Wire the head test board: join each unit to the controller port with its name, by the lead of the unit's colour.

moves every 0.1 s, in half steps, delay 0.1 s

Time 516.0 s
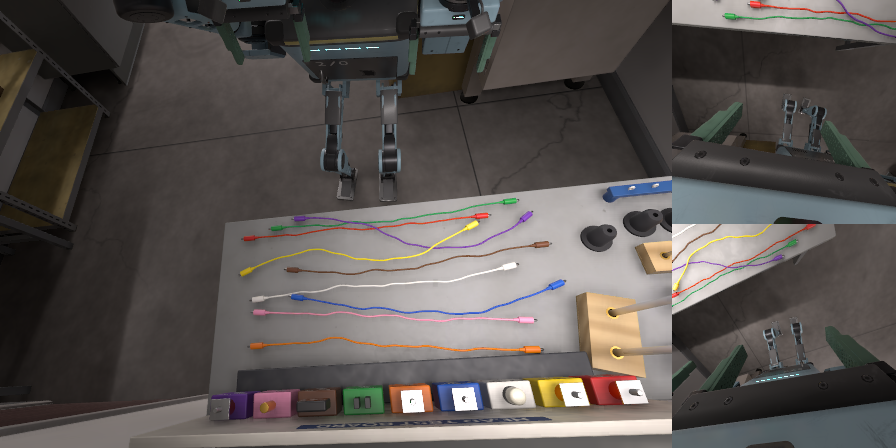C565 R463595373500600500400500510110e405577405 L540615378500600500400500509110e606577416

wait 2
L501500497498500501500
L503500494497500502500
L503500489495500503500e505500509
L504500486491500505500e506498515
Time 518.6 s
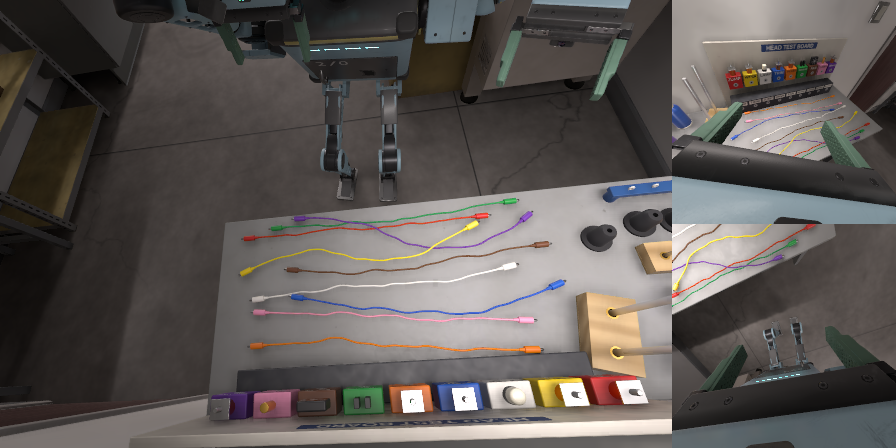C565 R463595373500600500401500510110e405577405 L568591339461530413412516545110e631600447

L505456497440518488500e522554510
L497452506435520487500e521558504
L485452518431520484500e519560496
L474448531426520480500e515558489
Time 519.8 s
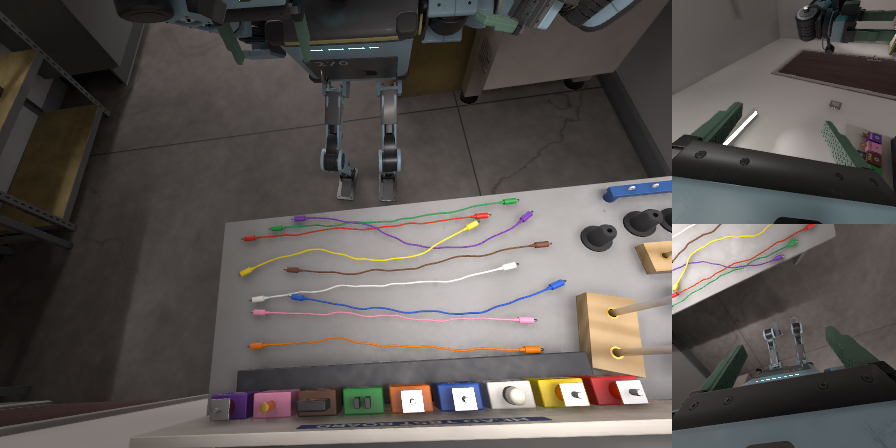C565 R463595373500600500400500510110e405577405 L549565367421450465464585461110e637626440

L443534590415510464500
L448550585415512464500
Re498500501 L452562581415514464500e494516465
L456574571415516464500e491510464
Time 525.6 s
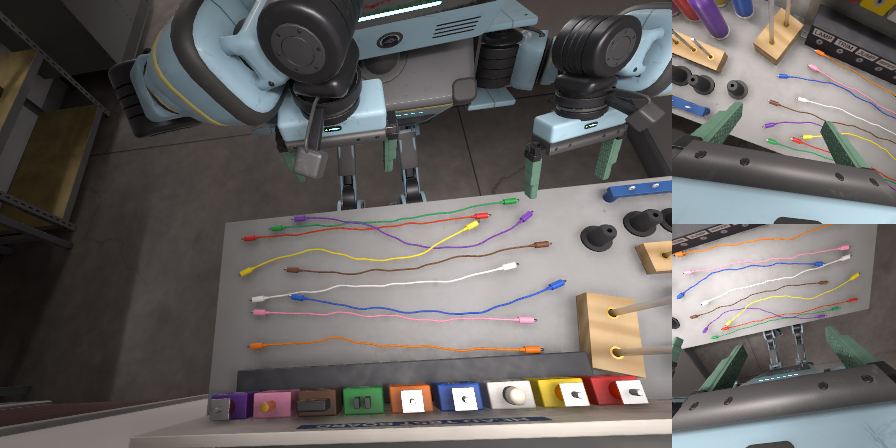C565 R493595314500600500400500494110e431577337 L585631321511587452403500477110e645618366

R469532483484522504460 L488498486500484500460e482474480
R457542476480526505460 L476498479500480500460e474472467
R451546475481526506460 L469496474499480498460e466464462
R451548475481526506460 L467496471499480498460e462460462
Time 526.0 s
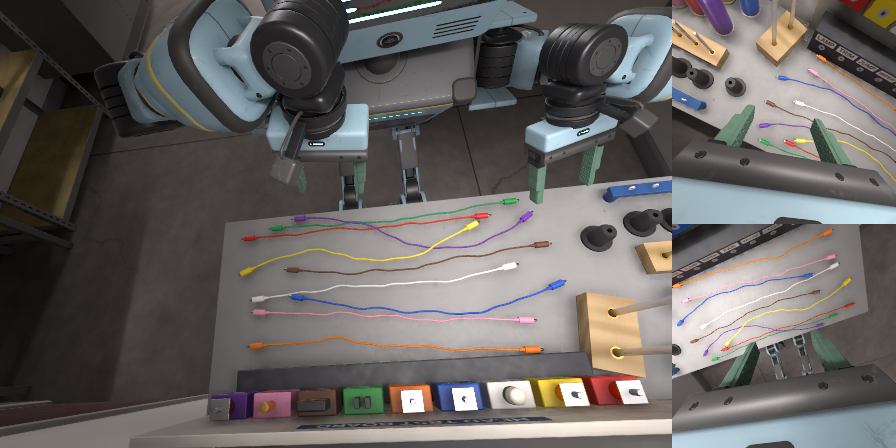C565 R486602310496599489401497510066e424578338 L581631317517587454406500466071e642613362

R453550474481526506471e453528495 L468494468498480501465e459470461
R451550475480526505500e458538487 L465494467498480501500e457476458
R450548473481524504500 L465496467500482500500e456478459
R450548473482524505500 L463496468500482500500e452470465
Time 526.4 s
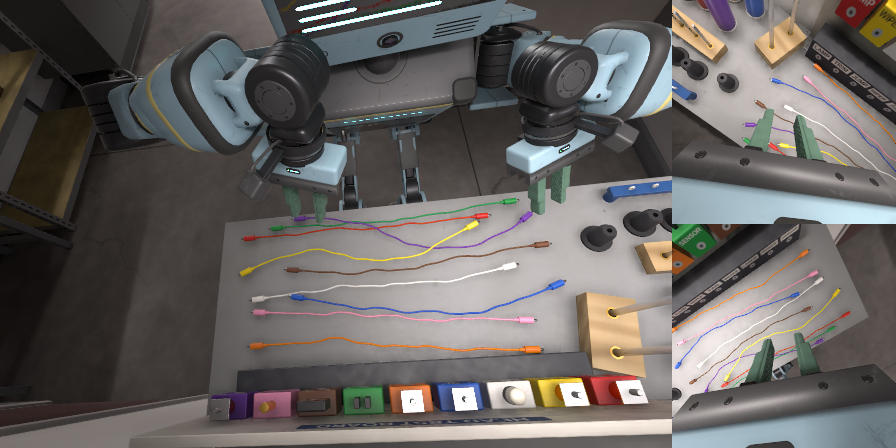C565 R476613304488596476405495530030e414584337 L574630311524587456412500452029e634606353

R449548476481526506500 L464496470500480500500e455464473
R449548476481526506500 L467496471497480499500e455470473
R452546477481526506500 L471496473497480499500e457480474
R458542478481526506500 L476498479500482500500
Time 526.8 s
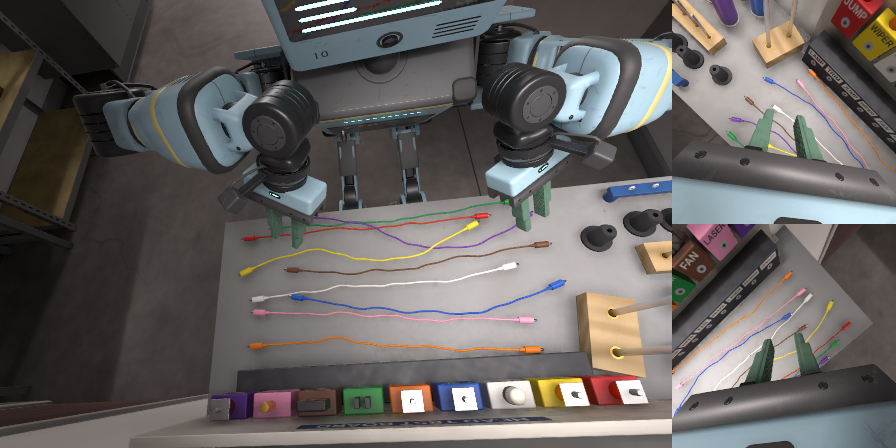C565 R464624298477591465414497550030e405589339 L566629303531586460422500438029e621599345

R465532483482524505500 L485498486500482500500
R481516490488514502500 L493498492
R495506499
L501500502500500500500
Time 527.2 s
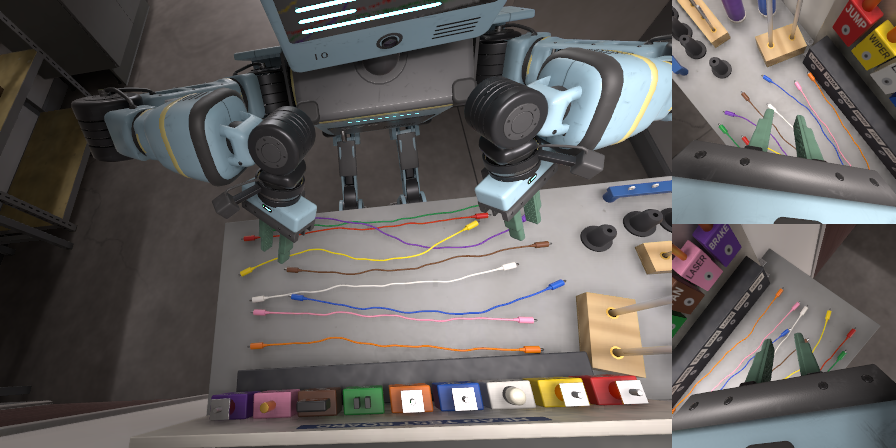C565 R459629296470586459420501560030e403591339 L564629301534587463427500432029e617598343

hold
R498502497502502499504
R488514486500512500500
R475530473499524498500
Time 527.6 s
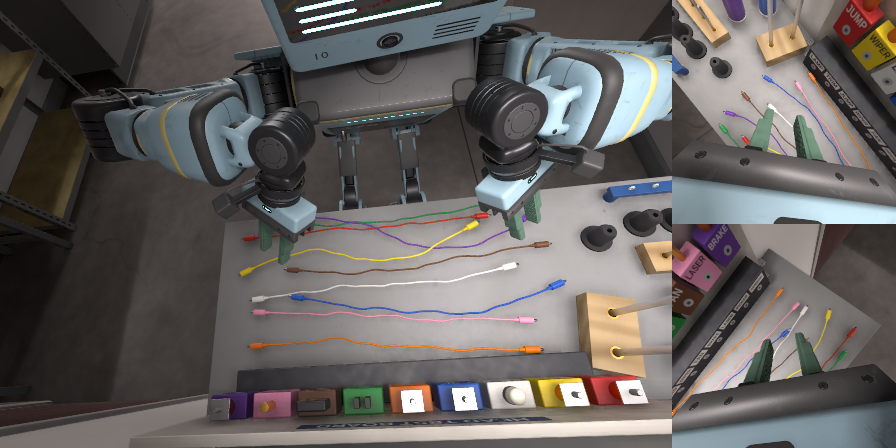C565 R459629295470587460421501561034e402591339 L564629301534587463427500432029e617598343

R465544455497530499500
R457554444497530499500
R452560440496528498500
R449560439496528498500
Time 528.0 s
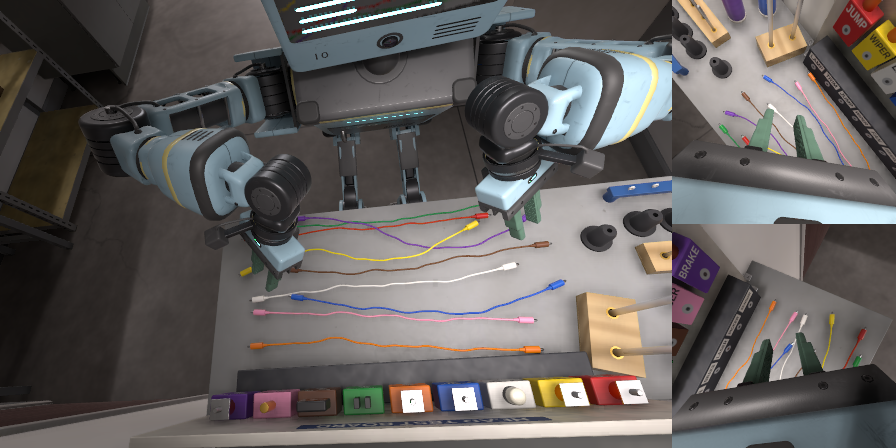C565 R451639285463586466436502577034e402596336 L564629301534587463427500432029e617598343

R450560441496528498500e498528485
R453560442496528498500
R457562444496528498500
R460564447497524499500
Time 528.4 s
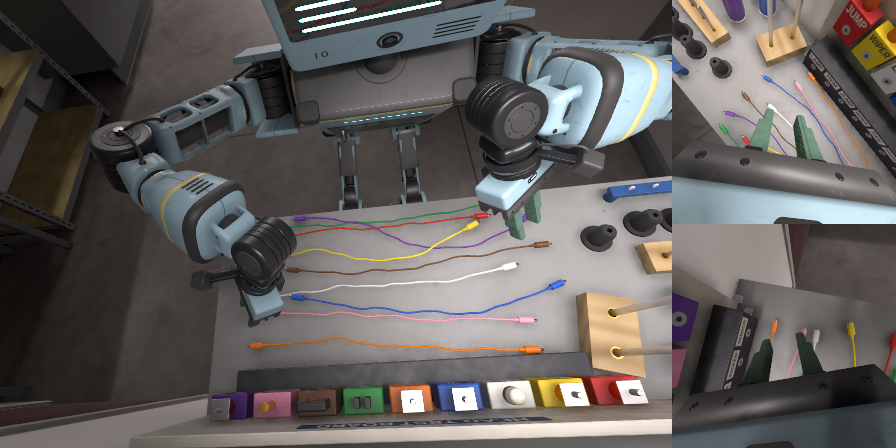C565 R440653272458586473454505589034e401603333 L564629301534587463427500432029e617598343

R470566455497514499500
R481566467
R492554482
R498538489500498500500
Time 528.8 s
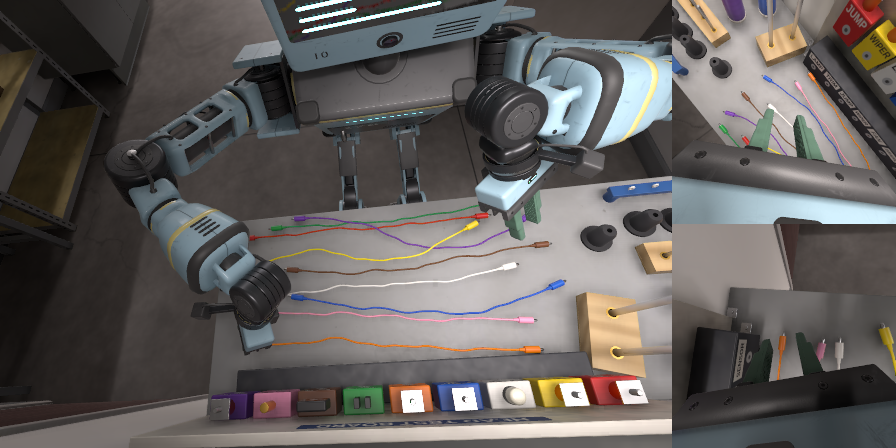C565 R434667264456586476463506593034e402611329 L564629301534587463427500432029e617598343

R502522496
R502512499
R500504500
hold
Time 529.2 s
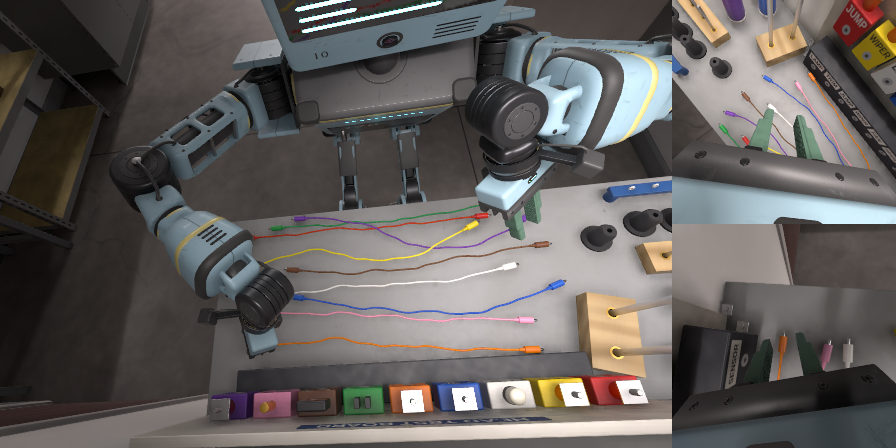C565 R434671263456586476462506592034e403613327 L564629301534587463427500432029e617598343

hold
R511514496500502500497
R520528491
R514534492500502500500
R505530497e508508493
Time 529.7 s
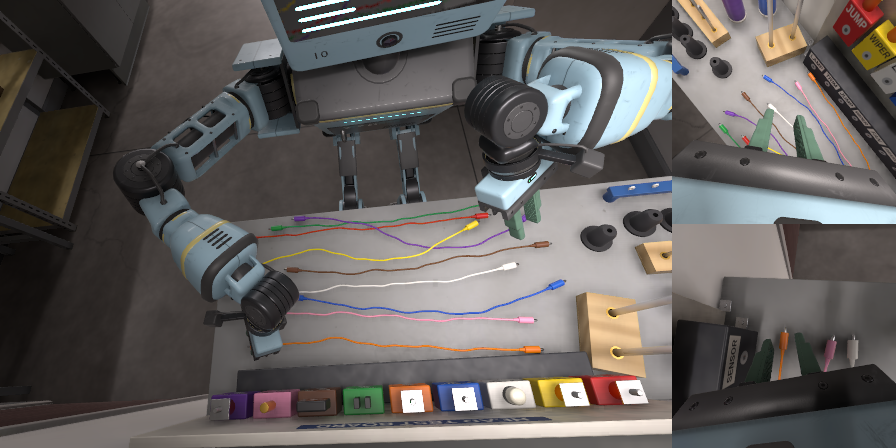C565 R437675262456586477463506593031e405616325 L564629301534587463427500432029e617598343

R500526500e502502499
R501518502e501508497
R501510502e499508498
R500504500e497502502
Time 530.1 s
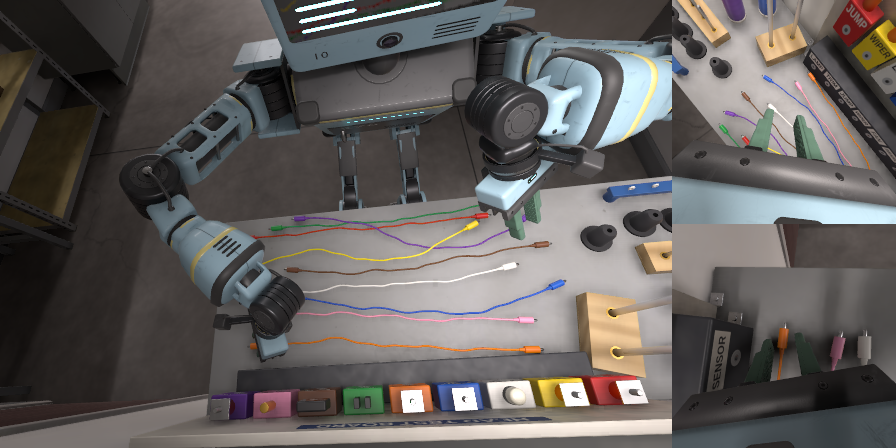C565 R437680262455586477463506593031e406617325 L564629301534587463427500432029e617598343

Re500500500
hold
hold
R500504500
R500506500
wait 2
R499508498499500498470
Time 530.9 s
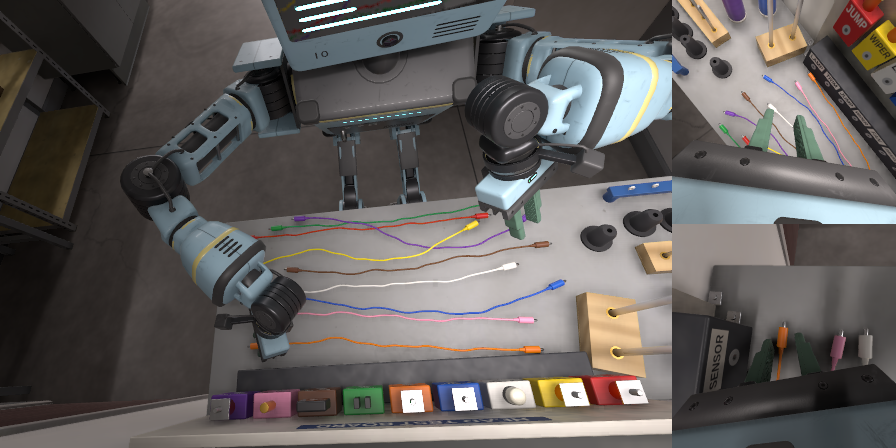C565 R437680262455586477463506593031e406617324 L564629302534587463427500432029e617598343

hold
R500506496
hold
R499506498
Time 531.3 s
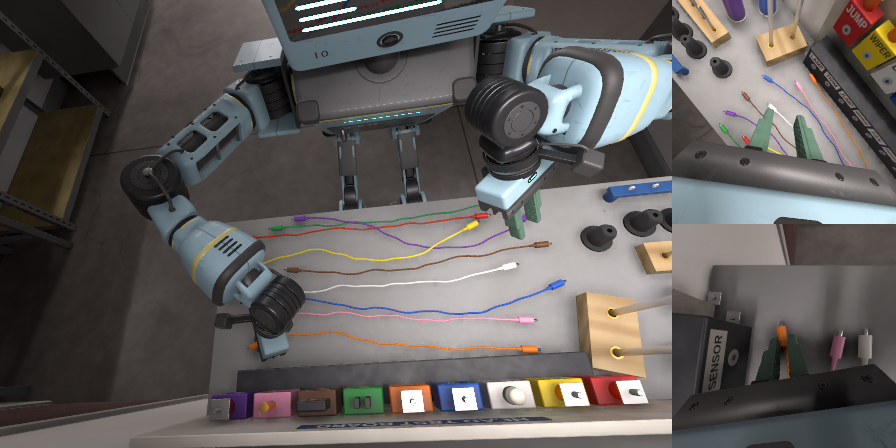C565 R437680262456586476464507593012e406617325 L564629302534587463427500432029e617598343

hold
hold
R504484507501498502500 L485516486498486501500e481486495
R507462517503496501500 L472532472497472502500e458482483
R508442530503494501500 L458544459497466502500e441496465
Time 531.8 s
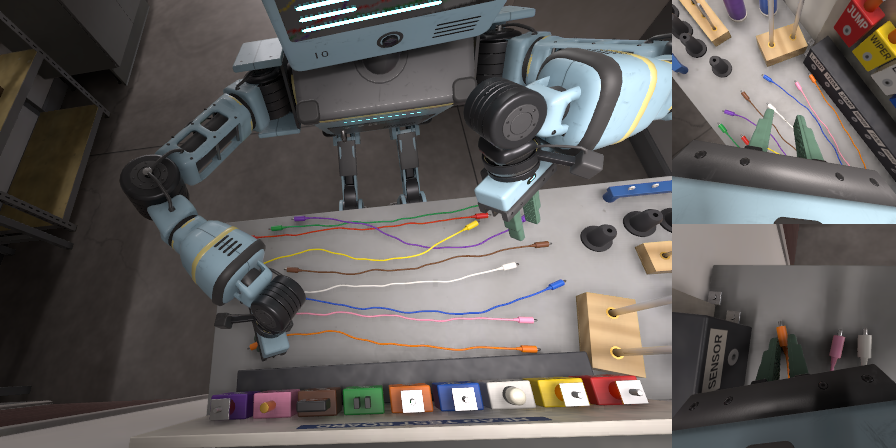C565 R438678263455586476462506592012e405615325 L562631299536587465432499427029e613596341

R505434545503494501500 L447552452497466502500
R498438561501494502500 L443560449497466502500e420508456
R482450570503496501500 L442562448495466503500e417504464
R465462564503496501500 L442558448494468501500e416514465
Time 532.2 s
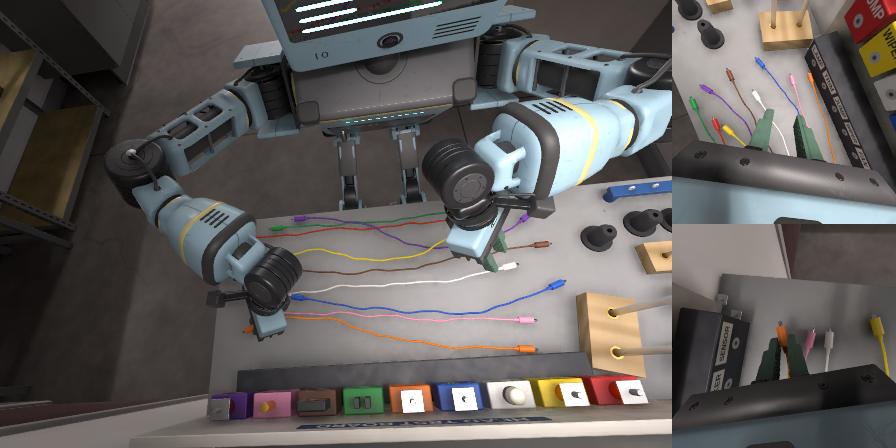C565 R438665274456586475458505591012e398609332 L551643289543587474453497412029e596597332

R452474548503494501500 L443558449496468500500
R445486534503494501500 L445562448497470502500
R442492524503496501500 L451564447497474502500e418530478
R441496518504496502500 L465564451497486502500e432522486
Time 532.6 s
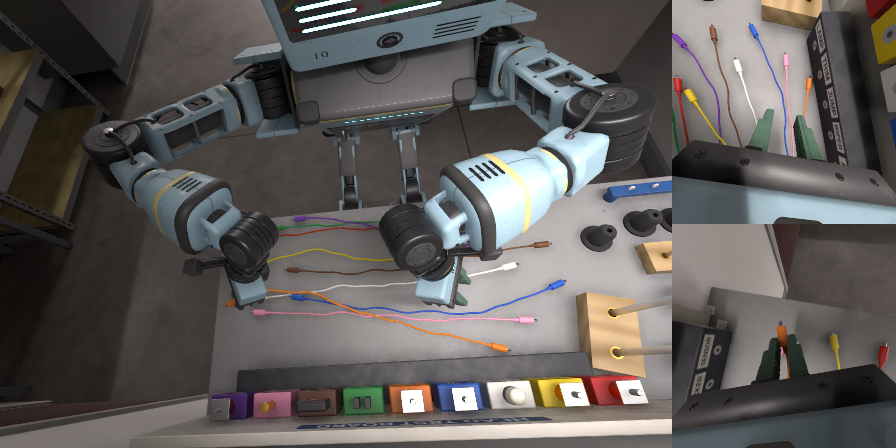C565 R427660283457587474454504589012e387610342 L539656278547586483475494403029e577604325

R439496514504494502500 L477562456
R438498512 L491554464
R441498513501496502500 L498540476
R445496513501494502500 L502524487
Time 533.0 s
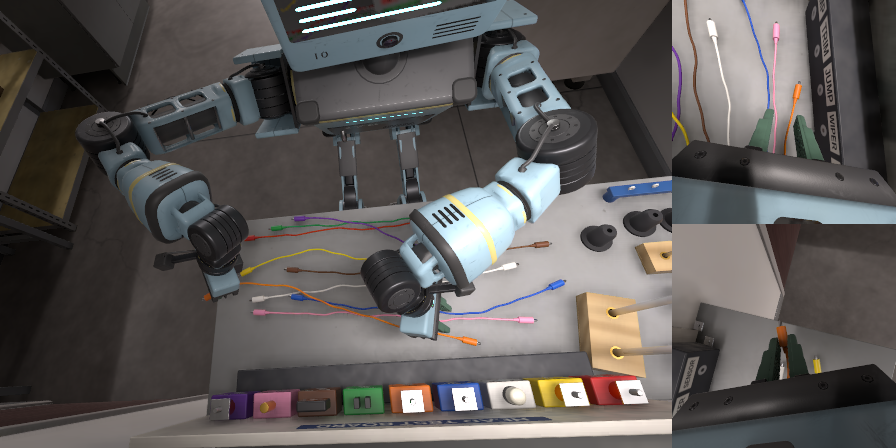C565 R414659286457587475451501587012e379613351 L535668269548586484480493402029e570611323

R455496510503494501500 L500512496
R473498506
hold
R500500500
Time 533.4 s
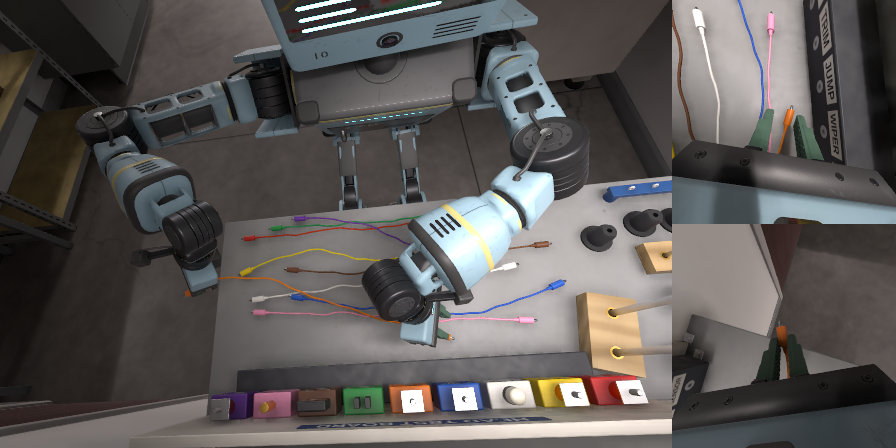C565 R406659288458587474449500586012e375616356 L535670268547586483479493402029e570612322

hold
L499502498500502500497
L497516486500510500500
L497532474502518499500
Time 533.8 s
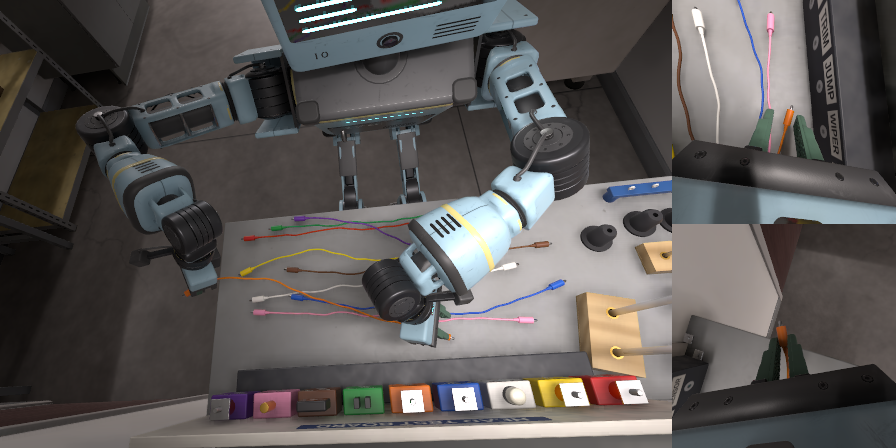C565 R406659288457587475449500586012e375616356 L535670268547587483479493403027e570612322

L497536479500514500500
L498530492
L500524500
L501520502
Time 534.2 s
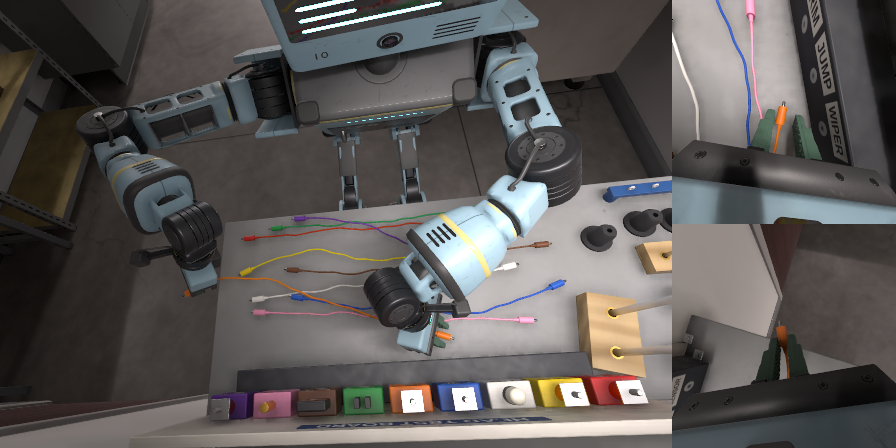C565 R406659288457587475449500586012e375616356 L534678264546586479470493405026e569616321

L500510500
L500504500
hold
hold
L500502500
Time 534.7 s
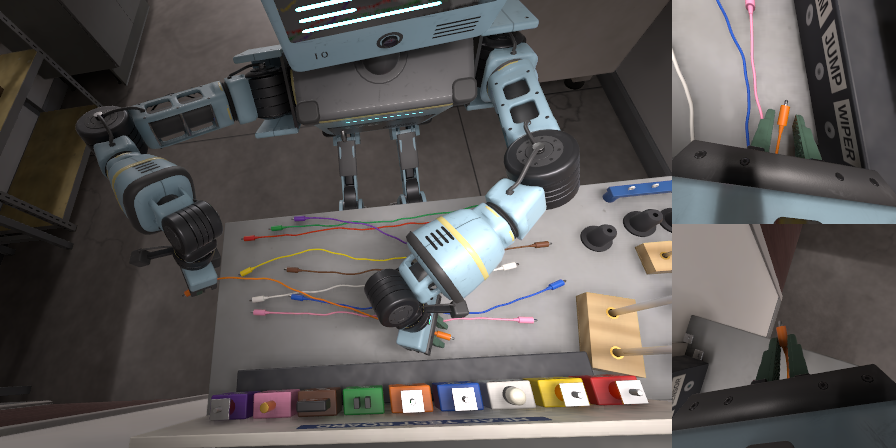C565 R406659288457587474449500586012e375616356 L534680264546586479470493405026e569617321

L500506500
hold
hold
L500506500502500499474
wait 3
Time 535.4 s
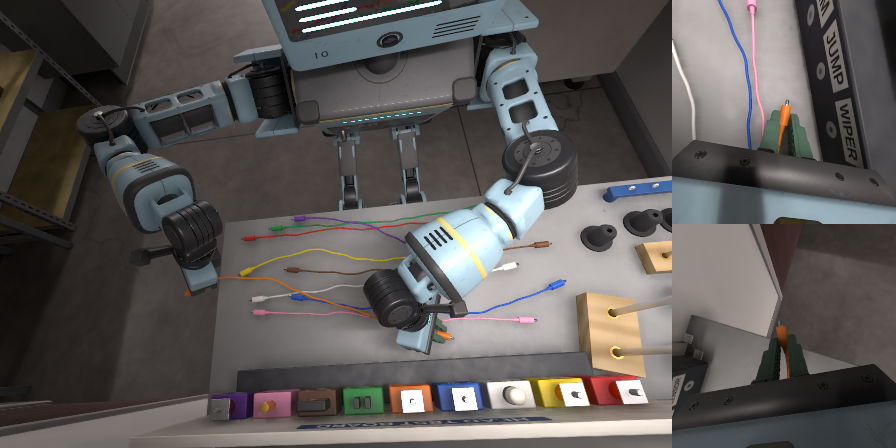C565 R406659289457587474449500586012e375616356 L534680264547586480470494405012e569617321

hold
hold
R517496497500488500500 L496482509
R536492498500476500500 L491458521
R547488498500470500500 L487434530
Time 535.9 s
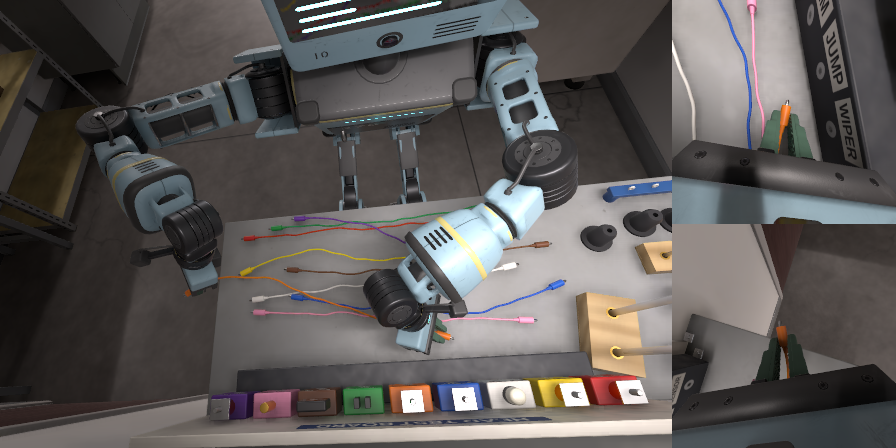C565 R408659288458587473446500584012e375616356 L534679265546586480470494405012e569616321

R553486495500470500500 L482428533500502500500
R555488492500472500500 L480436525500512500500
R554488490500472500500e513500479 L479450516502524499500
R555488487500470500500e512508477 L482462508502532499500
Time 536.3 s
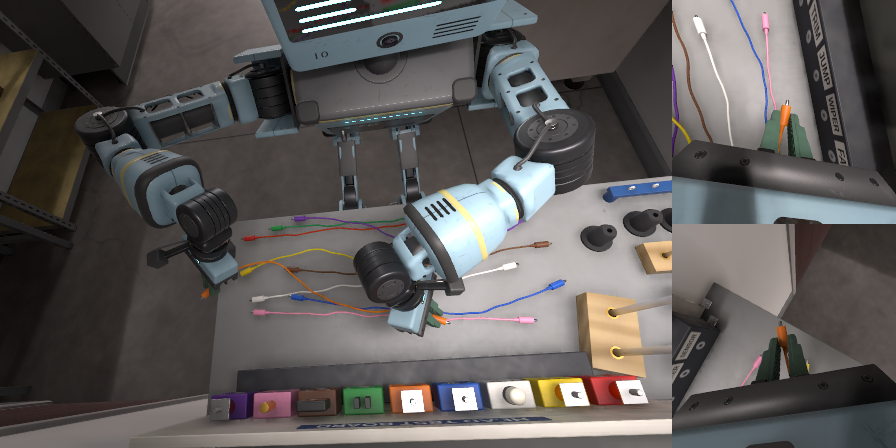C565 R419656287465587465429500570012e377614353 L530665271545586477466493406012e571608323

R554486485500470500500e515500478 L481466506502536499500
R553486484499472498500e515490482 L481466506502536499500
R553488484499472498500 L479468507502536499500
R554494481500472500500 L478468506502536499500
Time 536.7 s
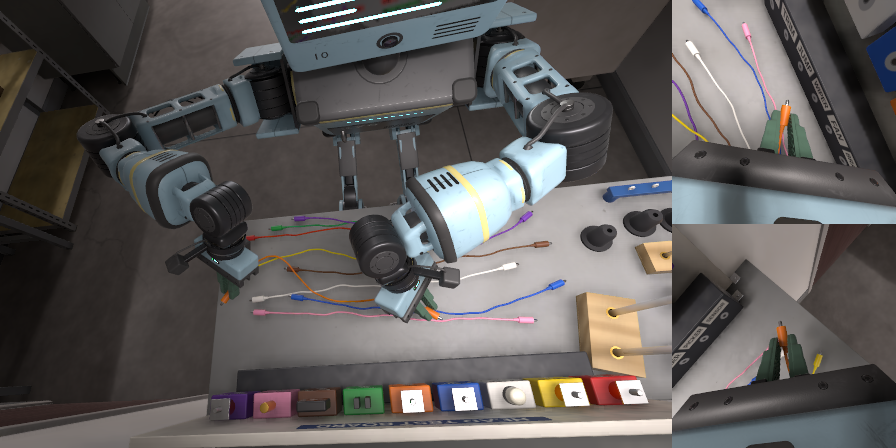C565 R430653284473587458415500553012e381613348 L526657273539586467443494418012e573602326

R554500481500472500500 L479470503501536497500
R552506482500472500500 L479470503501536497500
R551512480500470500500 L475468505502538499500
R548520479500470500500 L476468502502536499500
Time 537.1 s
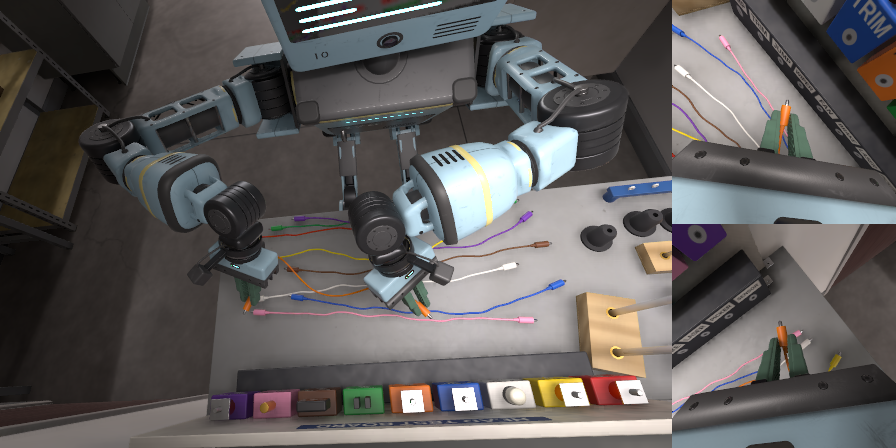C565 R442653280483587453406500534012e385612343 L521650274530586458423496436012e575598327

R544528480499472498500 L477468500502536499500
R539534480499472498500 L475470496502536499500
R535538480500472500500 L473472490502536499500
R534540478498472501500e508514486 L475482477502536499500
